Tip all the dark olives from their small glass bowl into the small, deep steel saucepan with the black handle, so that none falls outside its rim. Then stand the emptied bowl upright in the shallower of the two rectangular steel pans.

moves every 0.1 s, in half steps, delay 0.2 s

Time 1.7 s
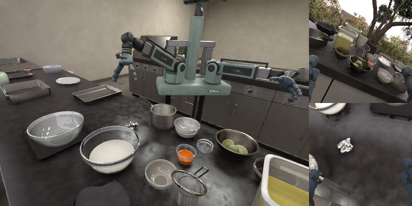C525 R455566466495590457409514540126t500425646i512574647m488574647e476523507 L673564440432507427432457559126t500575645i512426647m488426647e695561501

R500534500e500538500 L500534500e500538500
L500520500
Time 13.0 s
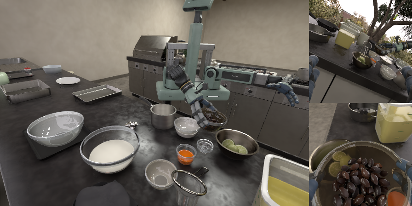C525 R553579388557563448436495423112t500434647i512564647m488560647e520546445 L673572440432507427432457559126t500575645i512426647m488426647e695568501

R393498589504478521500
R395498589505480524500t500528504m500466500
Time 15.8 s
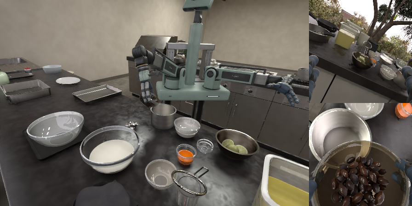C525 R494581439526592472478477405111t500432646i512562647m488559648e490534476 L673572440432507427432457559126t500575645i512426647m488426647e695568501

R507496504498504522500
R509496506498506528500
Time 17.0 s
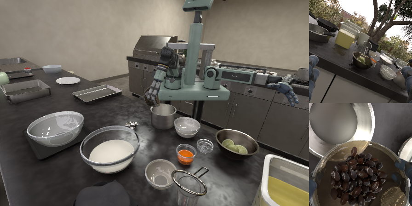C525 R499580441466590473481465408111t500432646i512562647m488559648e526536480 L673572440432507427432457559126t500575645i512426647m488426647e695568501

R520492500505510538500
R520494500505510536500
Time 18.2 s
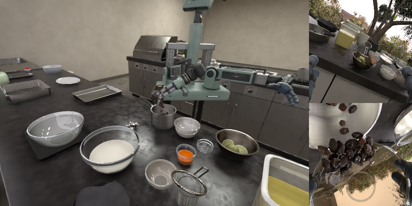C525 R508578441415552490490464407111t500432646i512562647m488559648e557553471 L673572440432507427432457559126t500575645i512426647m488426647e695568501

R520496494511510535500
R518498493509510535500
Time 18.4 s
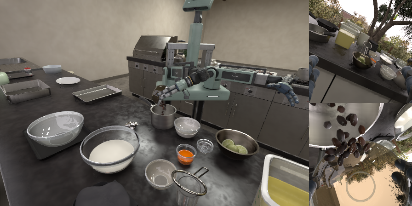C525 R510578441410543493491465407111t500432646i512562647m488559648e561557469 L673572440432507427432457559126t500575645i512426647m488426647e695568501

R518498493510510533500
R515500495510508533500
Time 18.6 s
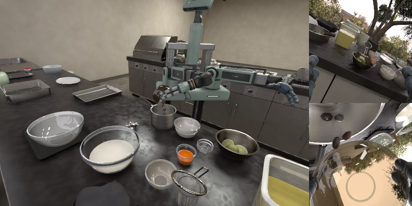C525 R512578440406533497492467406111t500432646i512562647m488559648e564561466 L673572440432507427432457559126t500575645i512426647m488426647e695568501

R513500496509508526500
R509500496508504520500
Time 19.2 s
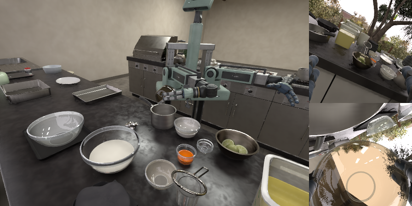C525 R515578439401513503493472404111t500432646i512562647m488559648e568570462 L673572440432507427432457559126t500575645i512426647m488426647e695568501

hold
hold
R498498500t500527505i500461500
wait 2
R491498504496502501500
R484496511490504500500
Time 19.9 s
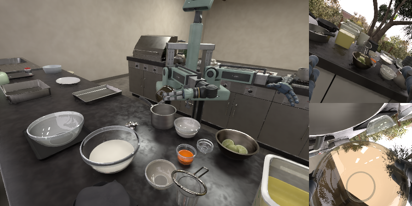C525 R515578439401513503493472404111t500432646i512562647m488558648e568570461 L673572440432507427432457559126t500575645i512426647m488426647e695568501

R471494521482508498500
R462494529474510497500
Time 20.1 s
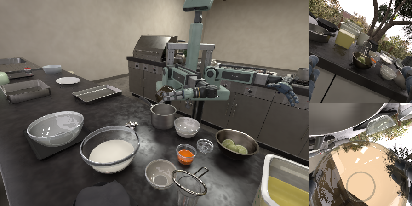C525 R514578440401513504493471405111t500432646i512562647m488558648e567570462 L673572440432507427432457559126t500575645i512426647m488426647e695568501

R450492537466514497500
R442492544462516498500
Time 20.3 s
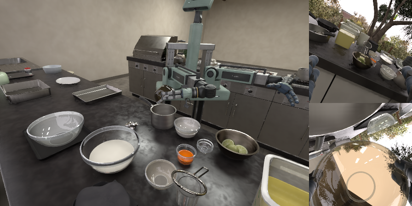C525 R512577442401514505490466406111t500432646i512562647m488558648e565569463 L673572440432507427432457559126t500575645i512426647m488426647e695568501

R438492545458518498500
R436492546456518497500
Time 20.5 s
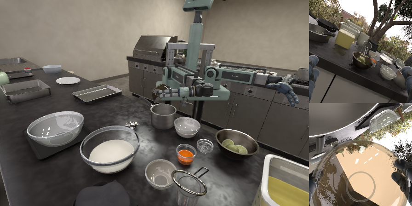C525 R507577445401515508486457411111t500432646i512562647m488558648e561568465 L673572440432507427432457559126t500575645i512426647m488426647e695568501

R435490542456518497500
R435490540456518497500
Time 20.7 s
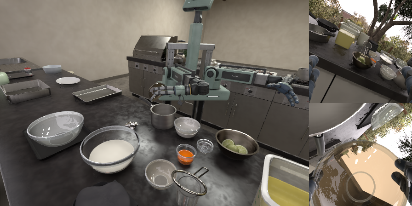C525 R502576449402517511482446418111t500432646i512562647m488558648e556567467 L673572440432507427432457559126t500575645i512426647m488426647e695568501

R434490536456518497500
R434490534456518497500
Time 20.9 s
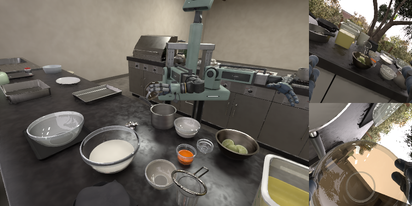C525 R497576452403520513477436427111t500432646i512562647m488558648e551565469 L673572440432507427432457559126t500575645i512426647m488426647e695568501

R433490531456518497500
R431490529456518497500
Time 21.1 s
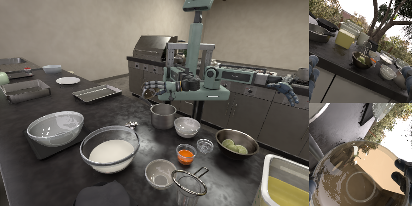C525 R491575455404523516473428437112t500432646i512562647m488558648e546563471 L673572440432507427432457559126t500575645i512426647m488426647e695568501

R429492527456518497500
R426494524456516497500
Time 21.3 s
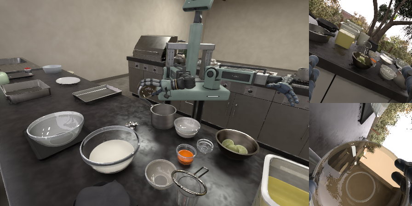C525 R485575458405526518469420448112t500432646i512562647m488558648e541561472 L673572440432507427432457559126t500575645i512426647m488426647e695568501

R422494523455516499500
R416496522455516499500
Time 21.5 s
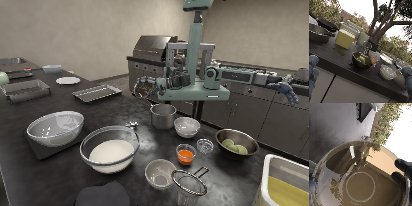C525 R479574460406529519466415461112t500432646i512562647m488558648e536560474 L673572440432507427432457559126t500575645i512426647m488426647e695568501

R409498525456518497500
R403502527456518497500
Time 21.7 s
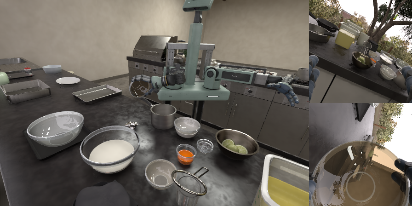C525 R473574462407532519464411474112t500431646i512561647m488558648e530558475 L673572440432507427432457559126t500575645i512426647m488426647e695568501

R396504532456518497500
R389506535456518497500
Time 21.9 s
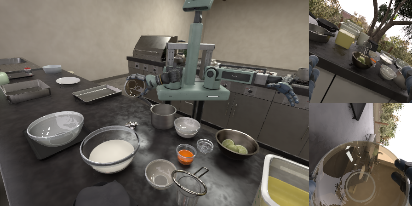C525 R465574464409536520462408488112t500431646i512561647m488558648e523556476 L673572440432507427432457559126t500575645i512426647m488426647e695568501

R384508542456516497500
R380510549458516498500
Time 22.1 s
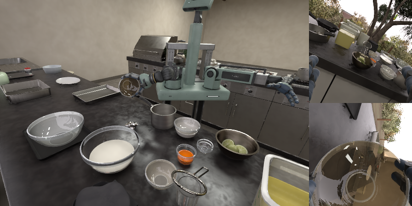C525 R456575467410539520461408502112t500431646i512561647m488558648e516556479 L673572440432507427432457559126t500575645i512426647m488426647e695568501

R378512559458516498500
R379514566460516498500
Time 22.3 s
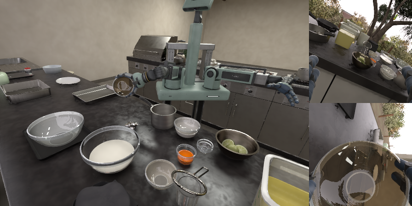C525 R446576470412543519460410516112t500431646i512561647m488558648e507555482 L673572440432507427432457559126t500575645i512426647m488426647e695568501

R384516573460516498500
R387518577462514498500
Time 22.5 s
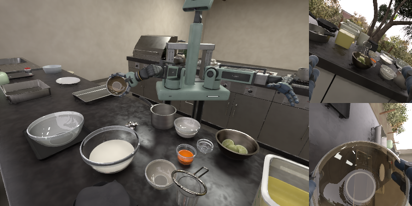C525 R436577475413546518460413529112t500431646i512561647m488558648e499554486 L673572440432507427432457559126t500575645i512426647m488426647e695568501

R391518584462514498500
R396518591464514499500
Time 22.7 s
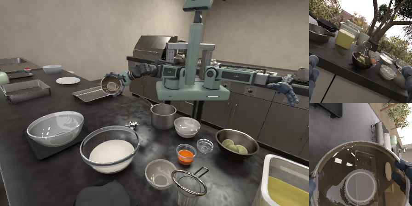C525 R426579481414548517461417541112t500431646i512561647m488558648e491554492 L673572440432507427432457559126t500575645i512426647m488426647e695568501

R403518597462514498500
R408518602462514498500
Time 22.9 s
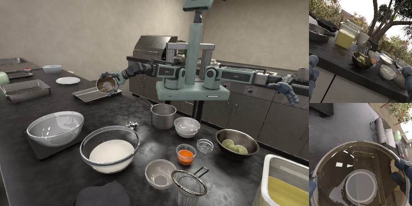C525 R417581488415551515463423551112t500431646i512561647m488558648e484555498 L673572440432507427432457559126t500575645i512426647m488426647e695568501

R415518607462516498500
R420518613460516498500
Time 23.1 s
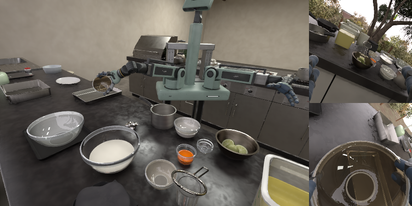C525 R409582496416553513465429561112t500431646i512561647m488558648e477555506 L673572440432507427432457559126t500575645i512426647m488426647e695568501

R428520616458516498500
R436520618458518498500
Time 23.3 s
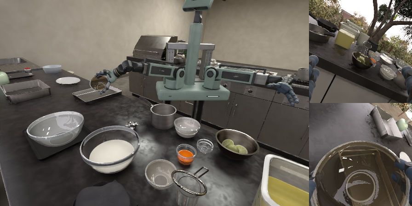C525 R401584505417555511467437570112t500431646i512561647m488558648e471556514 L673572440432507427432457559126t500575645i512426647m488426647e695568501

R442520615458518498500
R447522610456518497500
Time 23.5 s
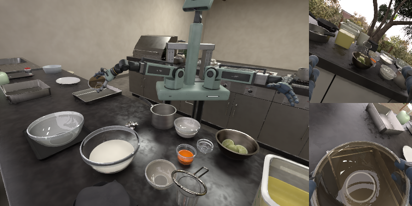C525 R395586515418557507470447579112t500431646i512561647m488558648e466556523 L673572440432507427432457559126t500575645i512426647m488426647e695568501

R453526601455518499500
R460534590455518499500
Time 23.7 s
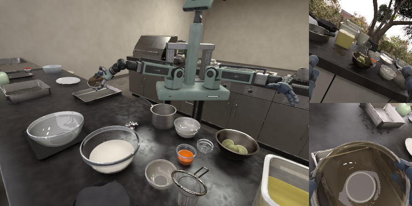C525 R390588524419558504474457587112t500431646i512561647m488558648e462557532 L673572440432507427432457559126t500575645i512426647m488426647e695568501

R470550569456518497500
R482568549458518498500
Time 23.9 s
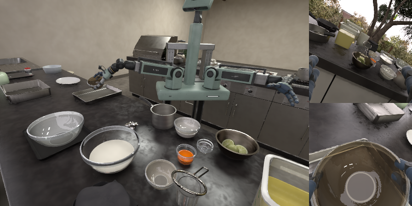C525 R386591533419559501479470593112t500431646i512561647m488558648e459559539 L673572440432507427432457559126t500575645i512426647m488426647e695568501

R495580527462516498500
R504582513470514498500
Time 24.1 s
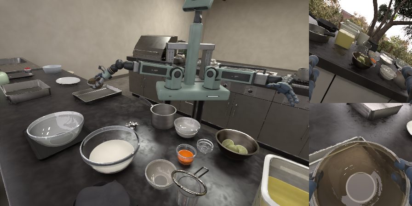C525 R383595538420560497483482597112t500431646i512561647m488558648e457563545 L673572440432507427432457559126t500575645i512426647m488426647e695568501

R505568503480508498500
R504550501
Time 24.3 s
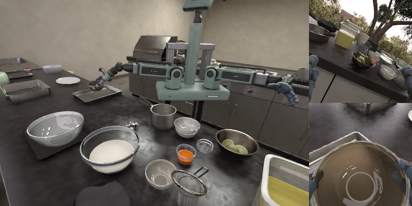C525 R383602541420559494488493599112t500431646i512561647m488558648e457569547 L673572440432507427432457559126t500575645i512426647m488426647e695568501

R502528500
hold
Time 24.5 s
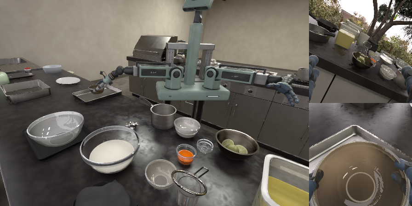C525 R383608541420560493490499600112t500431646i512561647m488558648e457572548 L673572440432507427432457559126t500575645i512426647m488426647e695568501

R502502498
hold
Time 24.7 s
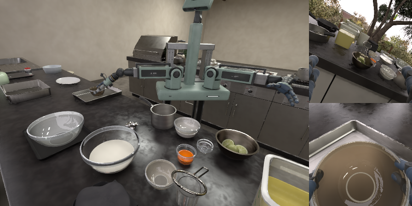C525 R383611541420559492490500600112t500431646i512562647m488558648e457574548 L673572440432507427432457559126t500575645i512426647m488426647e695568501

hold
Rt500513503i500480502m500484501
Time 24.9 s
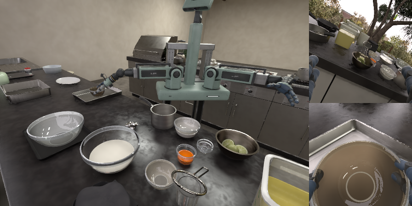C525 R383611541420559492490500600112t500431646i512562647m488558648e457574548 L673572440432507427432457559126t500575645i512426647m488426647e695568501

Rt500499500i500500501m500500501
R500500500t500498500i500502500m500502500
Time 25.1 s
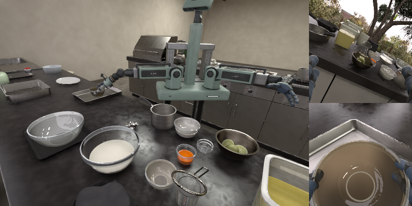C525 R383611541420559492490500600112t500431646i512562647m488558648e457574548 L673572440432507427432457559126t500575645i512426647m488426647e695568501

Rt500497500i500504500m500504500
Rt500494500i500510500m500511500
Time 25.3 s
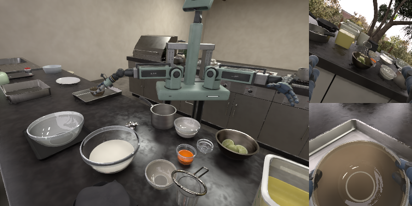C525 R384611541420560492490500600117t500428645i512564647m488560648e457574548 L673572440432507427432457559126t500575645i512426647m488426647e695568501

Rt500493498i500515497m500518496
Rt500491496i500513496m500514497
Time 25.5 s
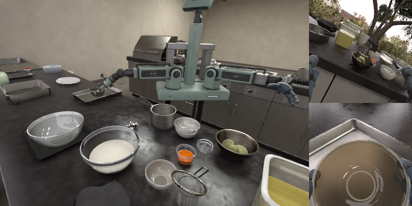C525 R384611541420560492490500600121t500426645i512566647m488562648e457574548 L673572440432507427432457559126t500575645i512426647m488426647e695568501

Rt500496498i500505498m500507498
R500498498t500501500i500500499m500502499
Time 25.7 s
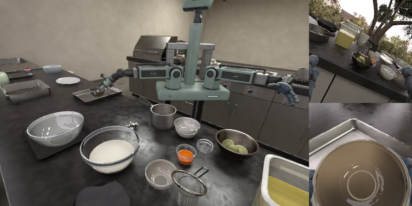C525 R383611541420560492490500600126t500420643i512578645m488576646e457574548 L673572440432507427432457559126t500575645i512426647m488426647e695568501

Rt500503501
Ri500499500
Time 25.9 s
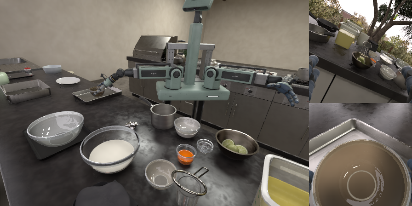C525 R383611541420560492490500600126t500421643i512578644m488578645e457574548 L673572440432507427432457559126t500575645i512426647m488426647e695568501

hold
R500492500
R502482500
R504462499
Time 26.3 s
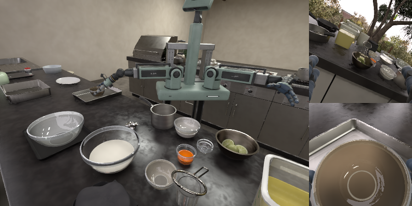C525 R383611541420560492490500600126t500421643i512578644m488578645e457574548 L673572440432507427432457559126t500575645i512426647m488426647e695568501

R506442499
R508420500
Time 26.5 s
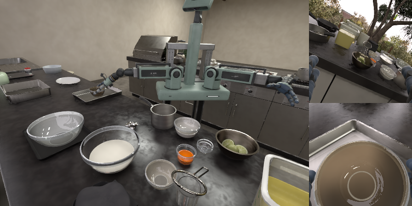C525 R384609541420560492490500600126t500421643i512578644m488578645e457572548 L673572440432507427432457559126t500575645i512426647m488426647e695568501

R510400500
R510394500
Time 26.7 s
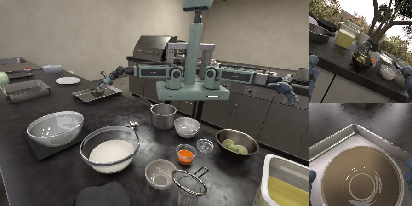C525 R384603541420560492490500600126t500421643i512578644m488578645e458568548 L673572440432507427432457559126t500575645i512426647m488426647e695568501

R510398500
R508416500
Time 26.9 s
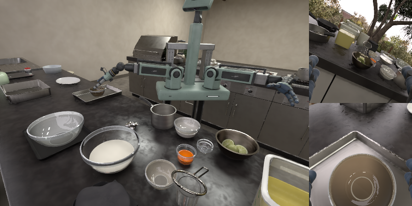C525 R385594541420560492490500600126t500421643i512578644m488578645e459561548 L673572440432507427432457559126t500575645i512426647m488426647e695568501

R506436499
R504458499
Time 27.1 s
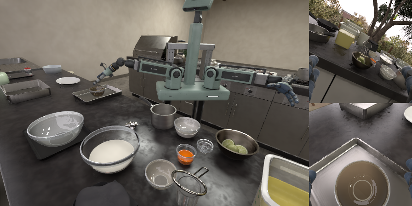C525 R386586541420560492490500600126t500421643i512578644m488578645e459555548 L673572440432507427432457559126t500575645i512426647m488426647e695568501

hold
hold
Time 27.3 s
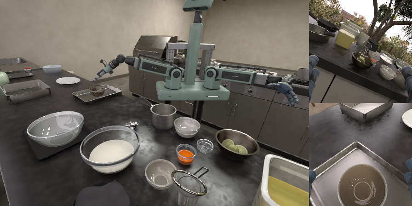C525 R386583541420560492490500600126t500421643i512578644m488578645e459553548 L673572440432507427432457559126t500575645i512426647m488426647e695568501

hold
hold
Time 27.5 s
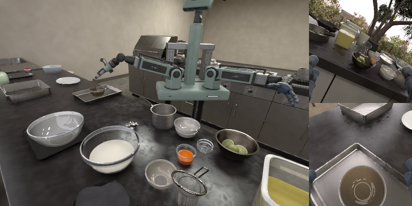C525 R386581541420560492490500600126t500421643i512578644m488578645e459551548 L673572440432507427432457559126t500575645i512426647m488426647e695568501

hold
hold
hold
R502498498
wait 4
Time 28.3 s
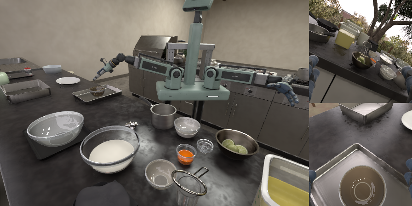C525 R387581541420560492490500600126t500421643i512578644m488578645e460551548 L673572440432507427432457559126t500575645i512426647m488426647e695568501

hold
hold
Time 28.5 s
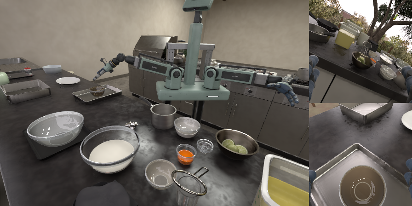C525 R387581541420560492490500600126t500421643i512578644m488578645e460551548 L673572440432507427432457559126t500575645i512426647m488426647e695568501

hold
hold
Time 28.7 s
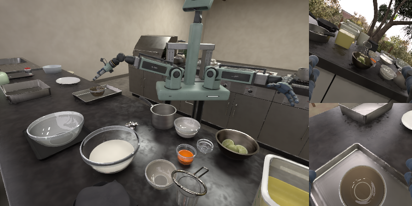C525 R387581541420560492490500600126t500421643i512578644m488578645e460551548 L673572440432507427432457559126t500575645i512426647m488426647e695568501

hold
hold
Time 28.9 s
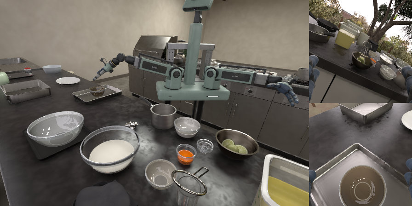C525 R387581541420560492490500600126t500421643i512578644m488578645e460551548 L673572440432507427432457559126t500575645i512426647m488426647e695568501

done
